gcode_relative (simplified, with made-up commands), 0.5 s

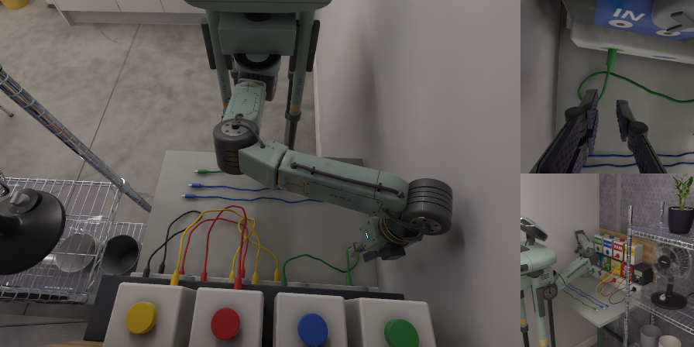R 726 270 141, 10 -13 -99, 13 -98 15, 21. Base. Camera 865 54 802, -45 -4 -89, -6 100 -2

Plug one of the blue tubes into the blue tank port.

G91 G1 X-47.8 Y10.8 Z21.7 A2.1 B0.7 C21.7 S21.4
